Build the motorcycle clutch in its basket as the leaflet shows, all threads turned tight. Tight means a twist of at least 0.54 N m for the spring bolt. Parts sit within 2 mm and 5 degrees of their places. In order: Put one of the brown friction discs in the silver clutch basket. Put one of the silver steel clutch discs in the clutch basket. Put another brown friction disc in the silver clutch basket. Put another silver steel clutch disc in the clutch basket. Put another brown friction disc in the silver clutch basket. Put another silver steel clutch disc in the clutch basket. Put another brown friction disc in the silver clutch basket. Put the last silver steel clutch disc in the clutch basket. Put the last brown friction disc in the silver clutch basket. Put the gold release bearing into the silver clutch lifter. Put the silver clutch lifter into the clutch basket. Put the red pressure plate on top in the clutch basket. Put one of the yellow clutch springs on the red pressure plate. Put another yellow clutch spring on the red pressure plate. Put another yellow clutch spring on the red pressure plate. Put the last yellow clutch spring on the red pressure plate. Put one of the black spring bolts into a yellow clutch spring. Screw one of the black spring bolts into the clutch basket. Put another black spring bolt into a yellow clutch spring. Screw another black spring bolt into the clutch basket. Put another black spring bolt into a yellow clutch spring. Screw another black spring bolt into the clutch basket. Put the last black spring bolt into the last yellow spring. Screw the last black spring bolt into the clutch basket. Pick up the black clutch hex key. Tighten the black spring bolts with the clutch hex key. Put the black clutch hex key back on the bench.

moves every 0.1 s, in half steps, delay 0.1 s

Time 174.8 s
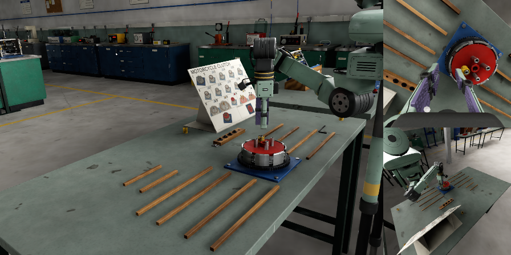C519 R560587518500600500486500401036e593545600

R531508612502554500500e627506552
R531508614502554498500e644486536
R532506616502554498500e642492524
R531506612502554500500e624510516
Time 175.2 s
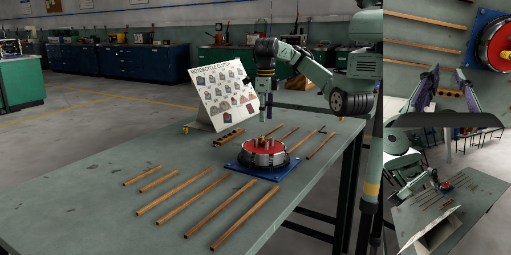C519 R567588543500600499448499415036e622547612

R531506614502554500500e618516509
R531508614502554500500e620490490
R531508612502554500500e612480479
R532506616502554500500e594494479
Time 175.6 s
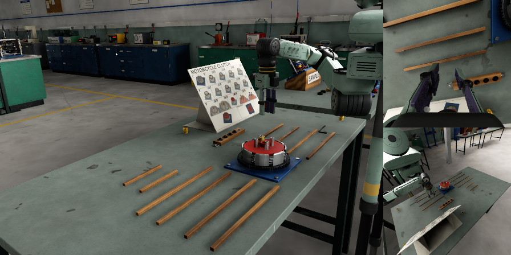C519 R574590567500600499418499443036e649548614

R531506614502552500500e576508482
R529506612502554500500e562508483
R529506611502554500500e552504483
R531508612502552500500e542500483
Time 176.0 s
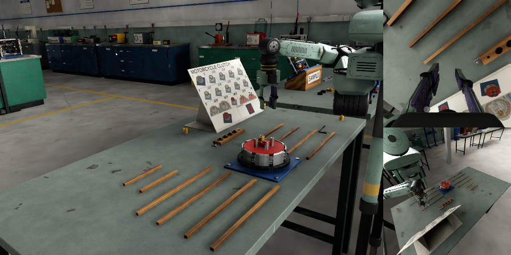C519 R581591593500600500402500481036e668549609

R531508614502554500500e534502487
R529506611502552500500e521502492
R529508614502554500500e515500493
R529508614502554500500e505500497
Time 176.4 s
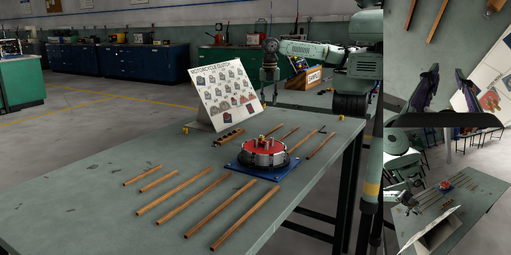C519 R588593620500600499403500526036e676549606

R529506614502554500500e498500500
R527506615502554500500e491500504
R527508613502552500500e483500508
R523506612502550500500e476502511
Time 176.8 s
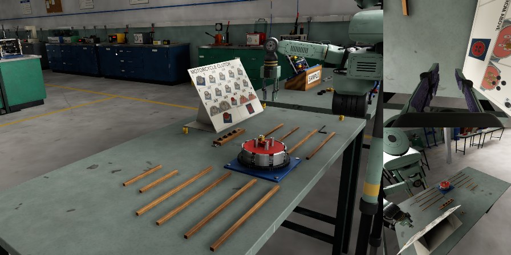C519 R595595645500600499422501563036e675550607

R508504609502540500500e455504519
R491504598504524499500e440504525
R481502575504510499500e443504520
R479500549e452502516
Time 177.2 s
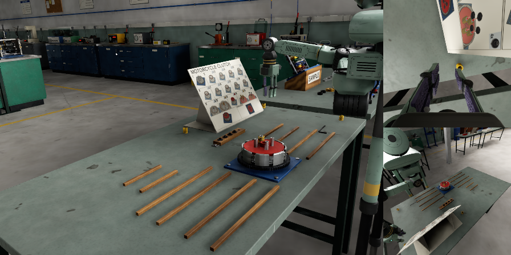C519 R597596668500600499441501581036e664551611

R485500526
hold
hold
R496500499
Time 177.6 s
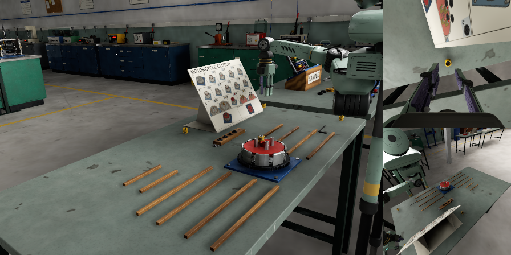C519 R595596673500600500441500581036e660551612

hold
hold
hold
R496522501
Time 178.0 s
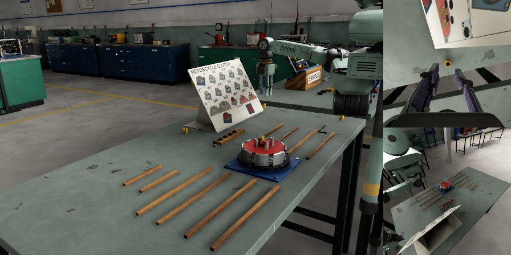C519 R595596673500600500441500580036e660551612

R493546504
R495552503498502500500
R496542501
R498534500e508512498
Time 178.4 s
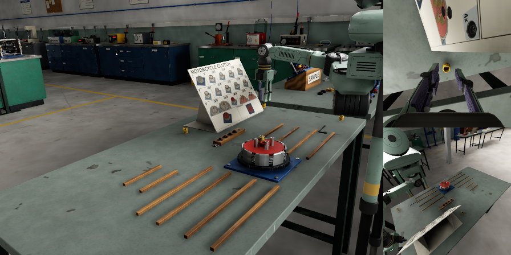C519 R594604673500600499441501581036e660555613

R500530500
R500518500
hold
hold
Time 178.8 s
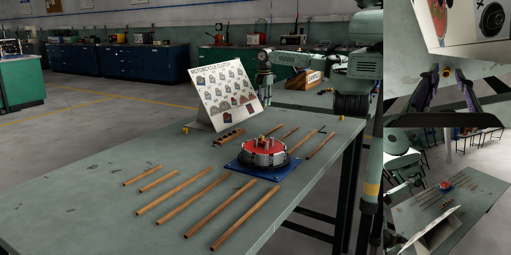C519 R594609673500600499441501581036e661558614

R500498500500500502474
hold
R502500500500500500500
hold
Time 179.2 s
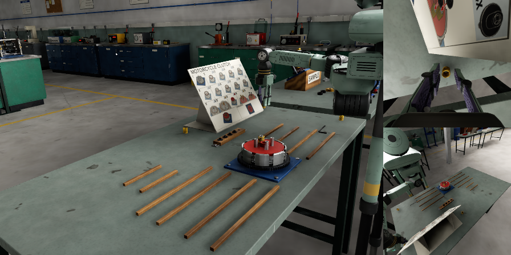C519 R594609673499600500441500581025e661558614

hold
hold
hold
hold
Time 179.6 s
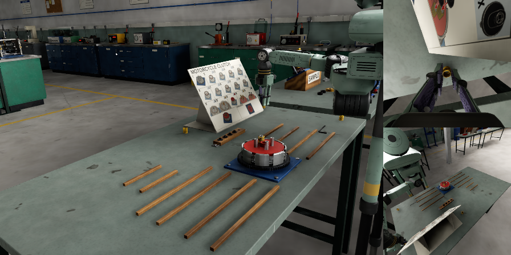C519 R594609673500600500441500581018e661558614

hold
hold
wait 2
R500480498
R498458488
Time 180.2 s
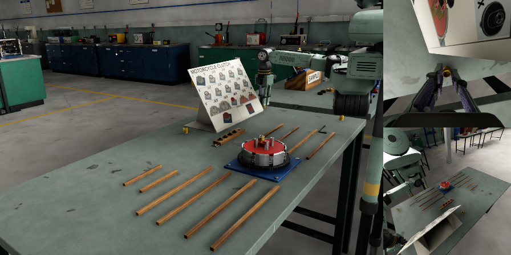C519 R594609673500600499441500581018e661558614

R494446460500498500500
R490446429500496500500e527464484
R483452406500492500500e533464481
R483462395498488498500e531472481
